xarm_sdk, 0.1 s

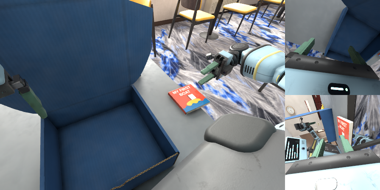R 414 -512 73, 8 97 -21, 1 -21 -98, 51. L 469 70 202, 0 0 -100, 0 -100 0, 110. Base. Head -37 46. Camera 210 -49 425, 55 -42 -72, -61 -80 0
right.set_servo_cartesian([413.7, -511.6, 73.2, -102.0, -1.8, -4.5])
right.set_gripper_position(391)
left.set_servo_cartesian([469.1, 70.4, 201.5, 180.0, 0.0, 0.0])
left.set_gripper_position(850)
base.move(0.0, 0.0, 0.0)
head.move(-37.3, 45.8)

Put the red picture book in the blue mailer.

right.set_servo_cartesian([405.3, -520.2, 72.0, -101.3, -1.6, -6.1])
left.set_servo_cartesian([469.1, 70.4, 201.6, 180.0, 0.0, 0.0])
